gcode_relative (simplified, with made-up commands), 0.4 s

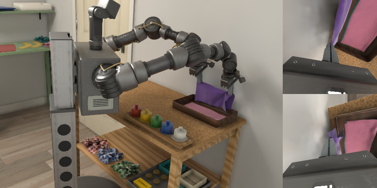R 771 -120 146, 36 22 -91, -82 -39 -42, 2. L 678 64 156, 36 23 -90, -82 -38 -42, 2. Base. Camera -165 -1379 687, 30 88 -36, 95 -30 6

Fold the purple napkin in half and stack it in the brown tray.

T1 G91 G1 X1.1 Y-0.6 Z-3.7 A0.3 B0.2 C2.5 S5.1
T2 G91 G1 X-7.9 Y-3.9 Z-2.7 A-0.1 B0.1 C2.7 S0.4
